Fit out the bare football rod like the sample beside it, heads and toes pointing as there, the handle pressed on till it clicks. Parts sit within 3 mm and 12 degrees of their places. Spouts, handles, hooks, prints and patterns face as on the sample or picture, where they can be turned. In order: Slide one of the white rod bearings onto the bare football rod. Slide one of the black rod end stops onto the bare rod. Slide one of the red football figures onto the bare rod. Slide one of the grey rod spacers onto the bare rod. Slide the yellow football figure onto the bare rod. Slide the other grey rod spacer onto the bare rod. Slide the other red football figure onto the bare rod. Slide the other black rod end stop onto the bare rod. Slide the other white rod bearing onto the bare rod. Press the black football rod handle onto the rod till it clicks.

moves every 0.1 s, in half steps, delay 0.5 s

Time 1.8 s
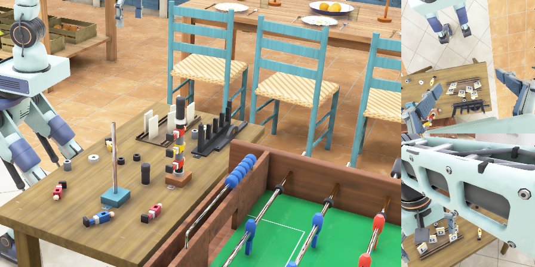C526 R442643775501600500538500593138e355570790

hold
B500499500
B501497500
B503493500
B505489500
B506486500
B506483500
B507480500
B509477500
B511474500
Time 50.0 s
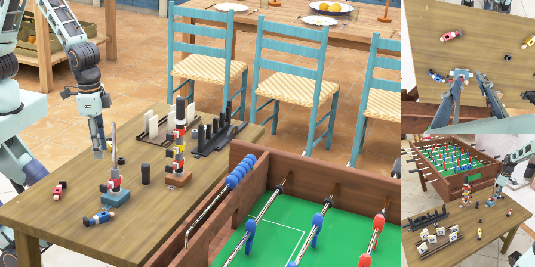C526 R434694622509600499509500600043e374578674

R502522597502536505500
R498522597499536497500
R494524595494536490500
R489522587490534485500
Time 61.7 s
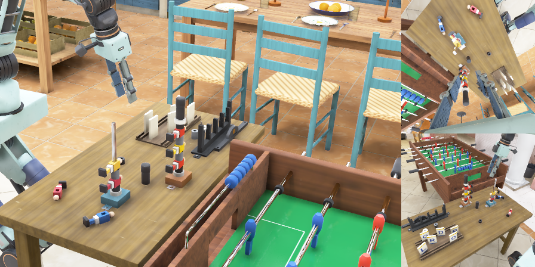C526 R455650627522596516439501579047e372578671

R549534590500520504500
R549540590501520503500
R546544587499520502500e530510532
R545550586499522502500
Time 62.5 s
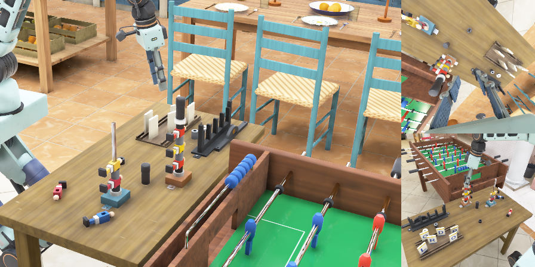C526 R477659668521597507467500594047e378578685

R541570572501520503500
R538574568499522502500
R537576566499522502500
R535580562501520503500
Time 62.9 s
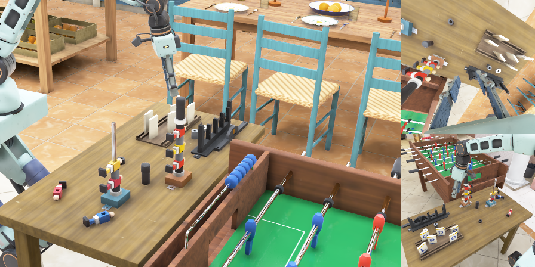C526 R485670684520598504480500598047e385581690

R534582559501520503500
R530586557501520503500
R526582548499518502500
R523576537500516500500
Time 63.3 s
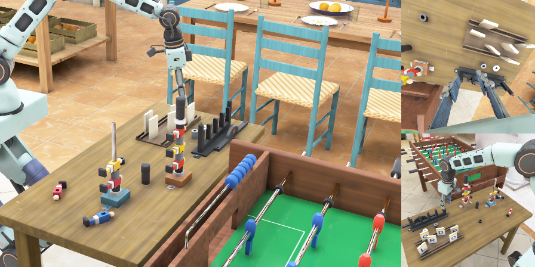C526 R495689701517599500499500600047e400592700

R516558525502512501500
R509538512502508501500
R504518505501504498500
hold
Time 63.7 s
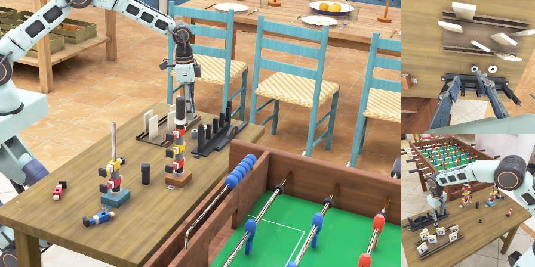C526 R502707713514599497514501599047e411605708

hold
hold
R500506500
R501516498
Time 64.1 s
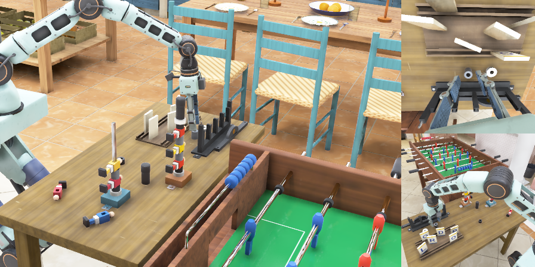C526 R504716717513599497520500598047e415612711

R502530496
R504538497
R503532499
R502520501
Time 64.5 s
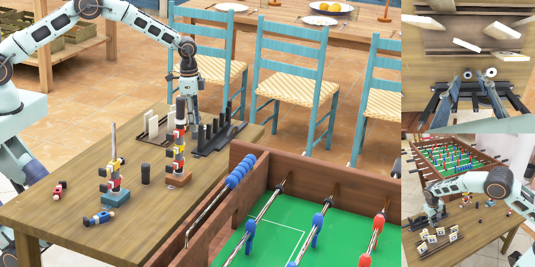C526 R504717717514599497520500598047e415612711

R500510500
hold
hold
R500498500500500500460
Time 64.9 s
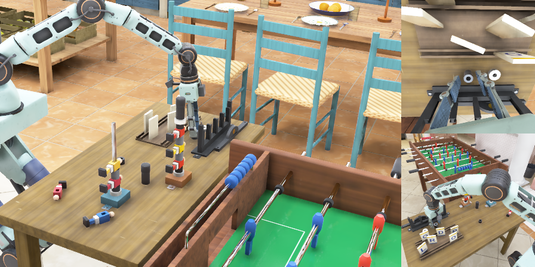C526 R505724717514599497520500598047e417615711

R500500500500500500460
R500500500500500500460
R500500500500500500464
hold
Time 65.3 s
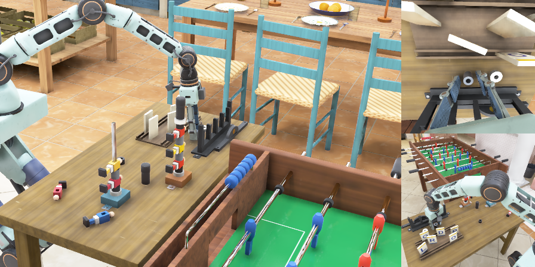C526 R505725717514599497520500598047e417616711

hold
hold
hold
R499486497
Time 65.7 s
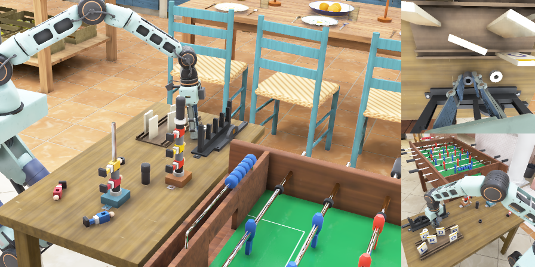C526 R505725717514599497520500598023e417616711

R498470492500502500500
R489448478500506500500
R479434464499508502500
R471424448499510502500
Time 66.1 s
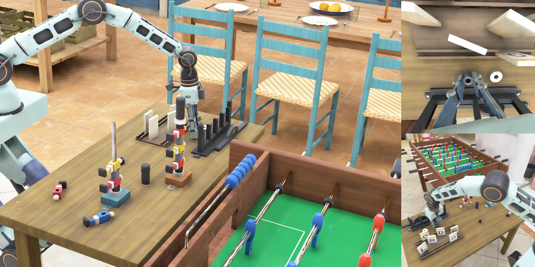C526 R505725717514599497520500598022e417616711

R465426435499510502500e461444479
R461428429502510501500e458444477
R459432428502512501500e458450473
R459438425499512502500
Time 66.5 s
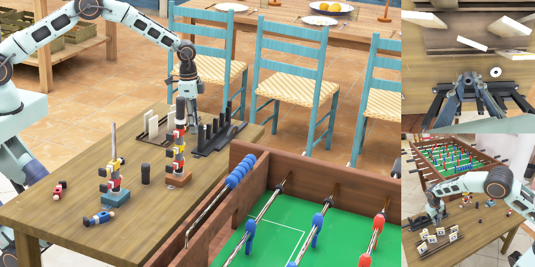C526 R503715712514599497524500597022e413609709

R456440422499512502500
R455440419499512502500
R457444420499510502500
R457446420499510502500
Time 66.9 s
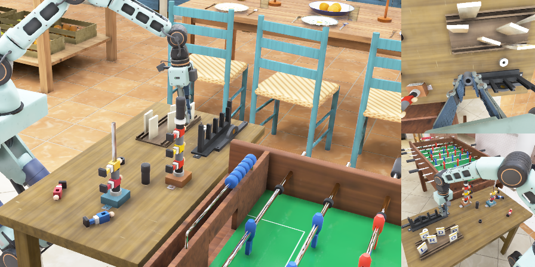C526 R496700699514599496530499595022e406599705

R454448416499512502500
R454450416499512502500
R454452416499512502500
R453454415500512500500
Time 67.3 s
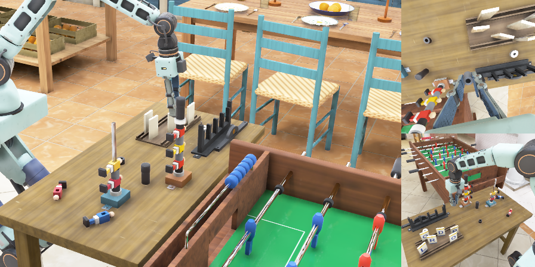C526 R485686680513599495540500592022e394587697

R451454414500510500500
R454456413500510500500
R454460413499512502500
R453462411499512502500
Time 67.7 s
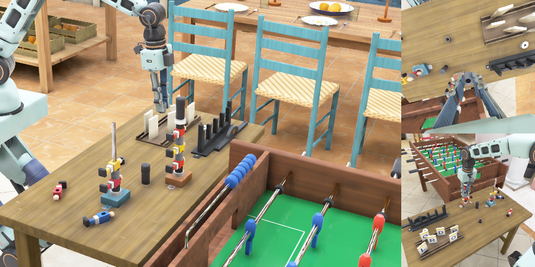C526 R476676664512599494547500588022e387583693

R453464411500512500500
R450468412500512500500
R449472409499512502500
R454484413499510502500
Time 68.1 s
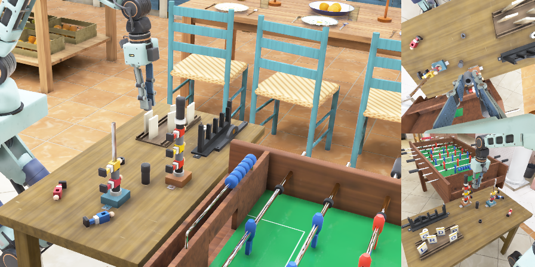C526 R464665642512599493555500584022e379578686

R460494424500508500500
R470502445500506500500
R481506464500506500500
R492506485
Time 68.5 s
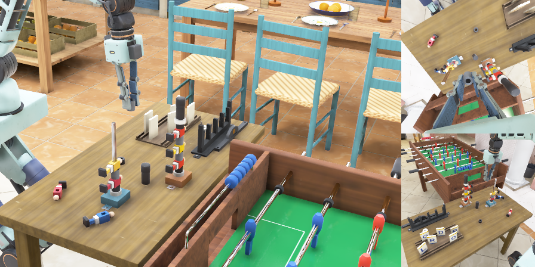C526 R454658625511599492561499579022e376577682

hold
hold
hold
hold
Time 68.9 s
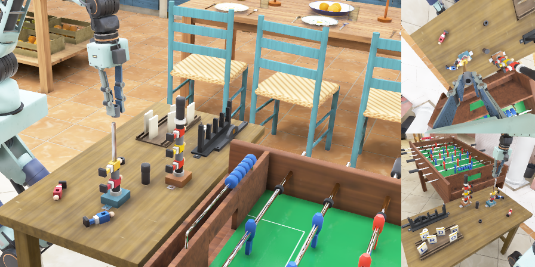C526 R446657610510599492566499575022e376578677

R497508501
R497514501
R500518500
R500520500
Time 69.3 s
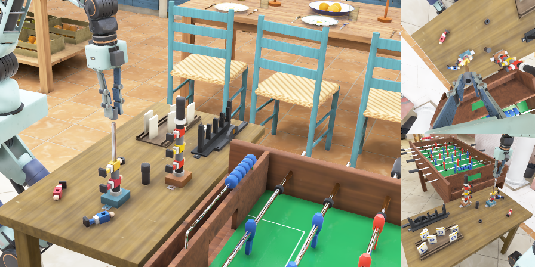C526 R446658609510599492567499575022e376579676

R500522500
R500524500
R499538502
R500556500
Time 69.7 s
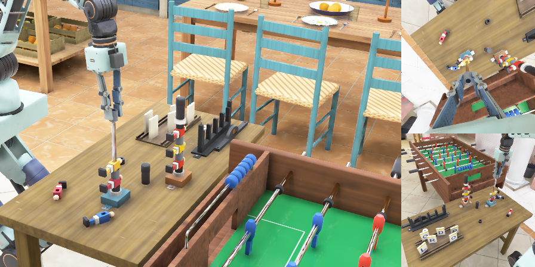C526 R445660609510599492567499575022e376578676

R500576500e523510499
R500590500
R500586500
R500572500
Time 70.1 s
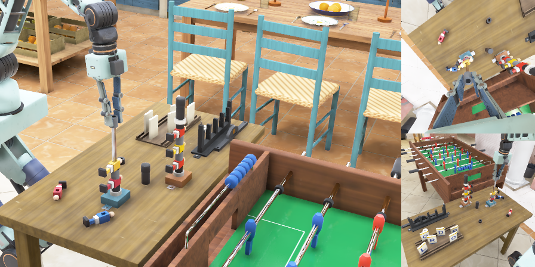C526 R445665609510599492567499575022e377579676

R500550500
R500528500
R500510500
hold
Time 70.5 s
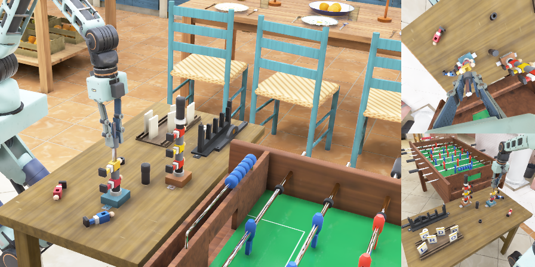C526 R445682609510599492567500575022e382581675

hold
R500502500500500500517
hold
hold
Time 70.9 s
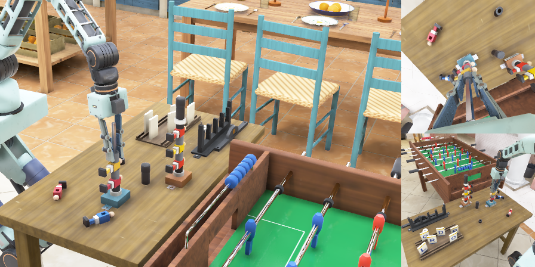C526 R445692609510599492567499575022e385584673

hold
hold
hold
R492494507
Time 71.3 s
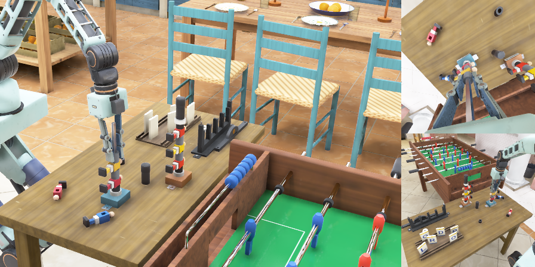C526 R445692609510599492567499575033e385584673

R482486516
R470472527
R459466534499502502504
R445474534499514502500
R436490527500528500500
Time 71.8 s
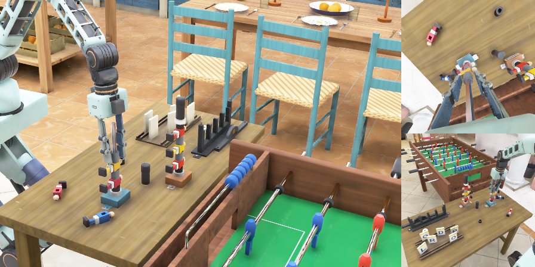C526 R445692610510599492567499575040e385583674

R432512513502534501500
R432530504502536501500
R435544499499536502500
R438548493499534502500
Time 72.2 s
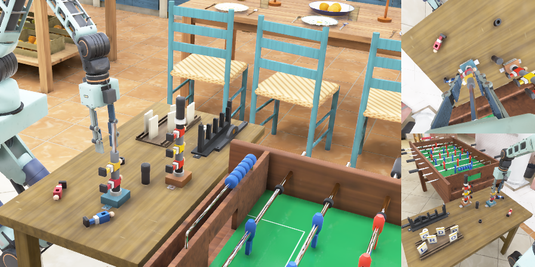C526 R438686616510599491568500573044e378579678

R441554491499534502500
R447558489500534500500
R449562489500536500500
R455562487500536500500
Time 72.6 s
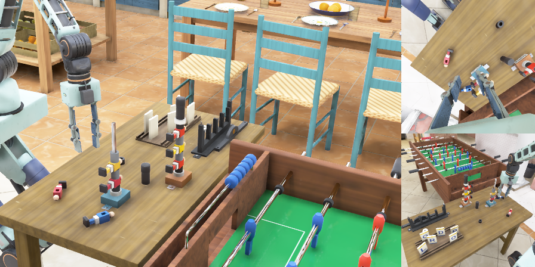C526 R421691618508599488586500551044e367574682

R463560489499532502500
R471556491499528502500
R485542494500520500500
R493526496500512500500
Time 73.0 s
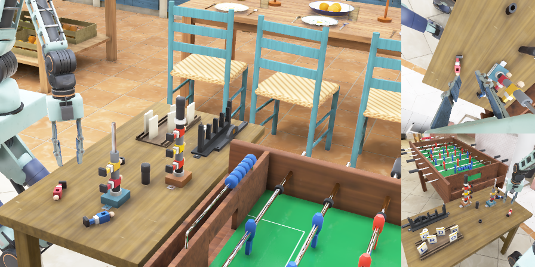C526 R409704616504599487596499526044e371576679

R498512499
R500504500500502500500
hold
hold
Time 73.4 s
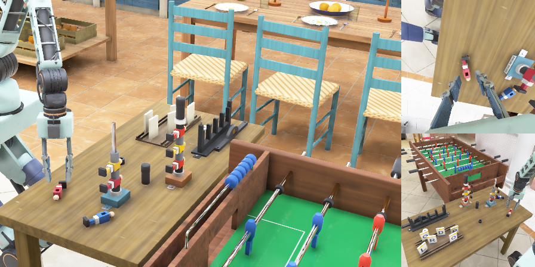C526 R403716613501599486600500506044e379580675

R499506497
R499516497
R499528497500502500500
R499536497
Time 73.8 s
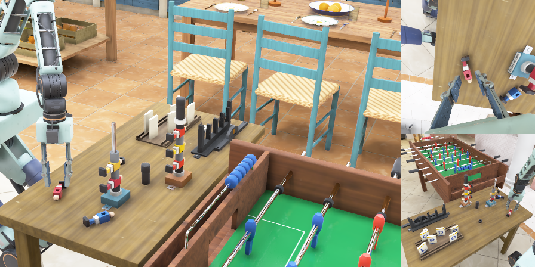C526 R402717613500599486600500503044e380580674

R499532497
R501522498
R498510499
hold
hold
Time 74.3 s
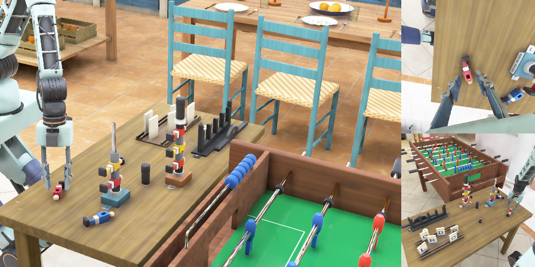C526 R402722613500599486600500502044e383583671

R500500500500500500460
R500500500500500500460
R500500500500500500460
R500500500500500500466
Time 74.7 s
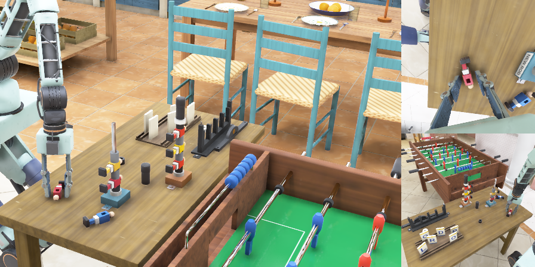C526 R402726612500599486600500502044e385584669

hold
hold
hold
hold
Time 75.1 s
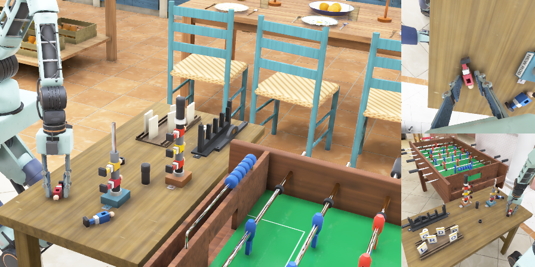C526 R402726612500599486600500502028e385584669

R503488499500498500500
R503476499500494500500
R504466500500484500500
R507464499500474500500
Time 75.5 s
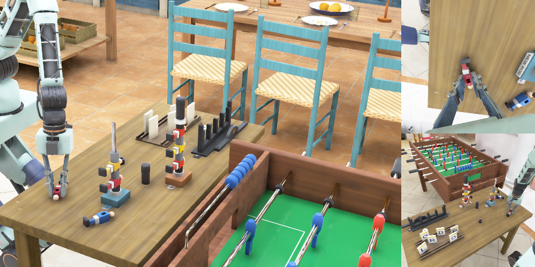C526 R402726612500599486600500502020e385584669

R508462498500466500500
R510462499500462500500
R513462500500462500500
R514462499500464500500
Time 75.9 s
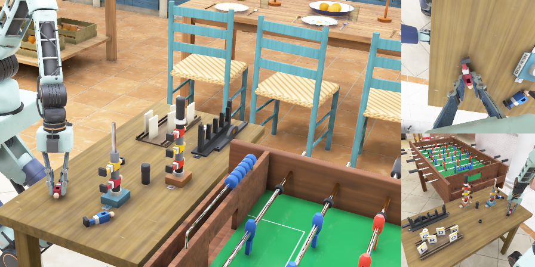C526 R402723612501599486600500506020e382582671

R514460499500462500500
R514462499500462500500
R514462499502464501500
R517462498502462501500
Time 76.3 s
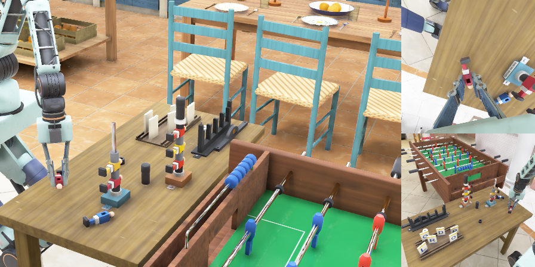C526 R404715612504599486596500528020e376579672

R517462498501462498500
R518462501501462498500
R518464501500464500500
R519464499500462500500
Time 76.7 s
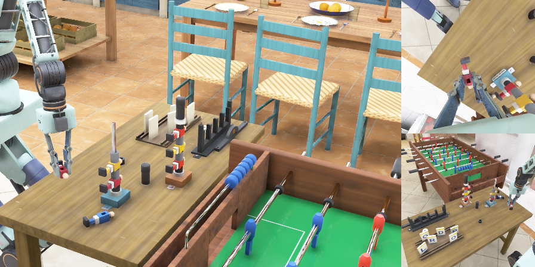C526 R408706612508599488582500557020e368576674

R517464498500464500500
R519464499500464500500
R521464500500462500500
R519464499501462498500
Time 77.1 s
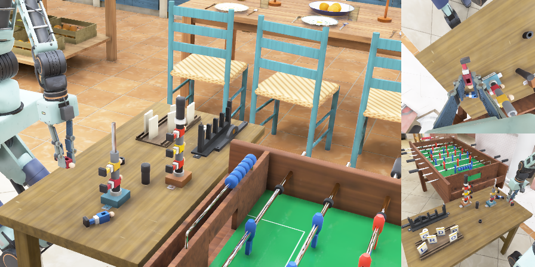C526 R411698612510599491565500576020e364574675

R519464499501462498500
R521464500500462500500
R521466500500464500500
R522468498500464500500
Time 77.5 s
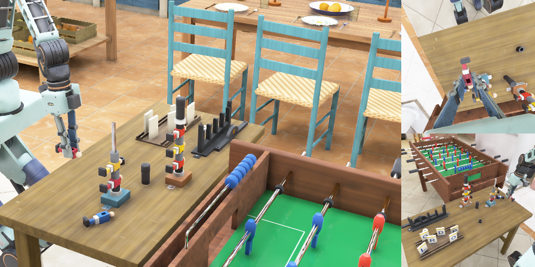C526 R415690612512599494542501591020e362574675

R522468498500462500500
R522466498502462501500
R522466498500464500500
R523468499501464498500
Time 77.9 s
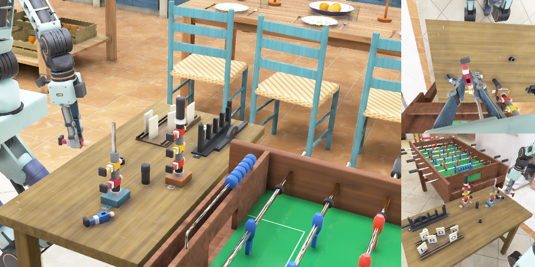C526 R420681611514599498510501600020e361574675

R523470499501462498500
R524470497500462500500
R526468498500462500500
R527472496500464500500
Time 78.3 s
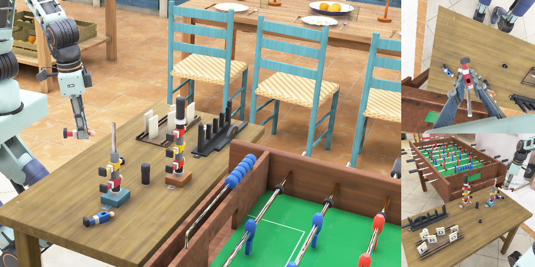C526 R424675611513599502485500599020e363574673

R527474496500464500500
R529476497500462500500
R530478496501464498500
R532482495501464498500
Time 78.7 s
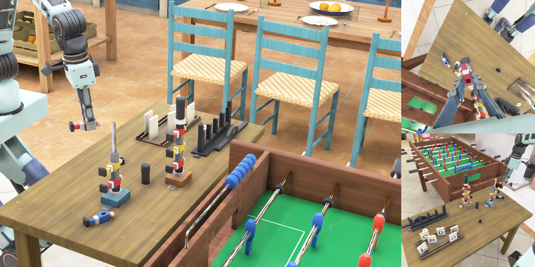C526 R429668611512599506457500591020e365575671

R531488494500466500500
R530496496500470500500
R524502497500476500500e524514490
R518504496499480497500e519512494
